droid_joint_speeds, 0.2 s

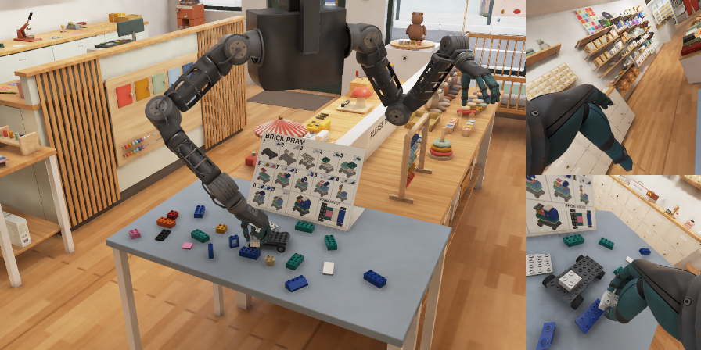R joints 9 58 -42 94 87 -49 -57, 388 -300 76, -13 -3 -99, 39 92 -8, 26, tips 14 26 124, 24 66 126, 6 67 125, -10 41 58. L joints 2 26 36 134 44 -90 -4, 449 437 466, 34 -1 -94, -94 0 -34, 96, tips 15 12 123, 21 -106 124, 4 -106 125, -13 -107 122. Torso joints 521. Base. Camera 1733 -706 959, -86 28 -42, 32 95 -2

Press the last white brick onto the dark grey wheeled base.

[-0.03, -0.09, -0.21, 0.49, -0.77, 0.09, 1.24, 0.88, 0.000, 0.000, 0.000, 0.000, 0.000, 0.000, 0.000, 0.000, 0.000, 0.000, 0.000, 0.000, 0.00, 0.00, 0.00, 0.00, 0.00, 0.00, 0.00, 0.00, 0.000, 0.000, 0.000, 0.000, 0.000, 0.000, 0.000, 0.000, 0.000, 0.000, 0.000, 0.000, 0.000, 0.000, 0.000, 0.00]
